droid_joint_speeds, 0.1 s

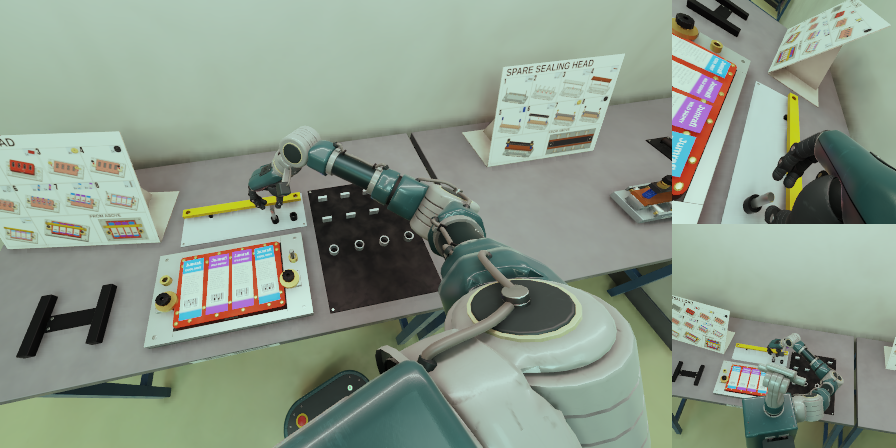R joints 43 36 -46 86 67 -62 -23, 594 -106 968, 0 0 -100, 60 80 0, 25, tips 15 27 125, 24 67 125, 7 67 125, -10 40 66, -21 39 59. Torso joints 832. Base. Head -30 56. Camera 115 -39 1541, 48 -28 -83, -50 -87 0

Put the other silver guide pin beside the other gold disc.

[-0.08, -0.04, -0.01, -0.12, -0.02, 0.12, -0.11, 0.73, 0.000, 0.000, 0.000, 0.000, 0.000, 0.000, 0.000, 0.000, 0.000, 0.000, 0.000, 0.000, 0.000, 0.000, 0.000, 0.000, 0.000, 0.000, 0.00, 0.00, 0.00]
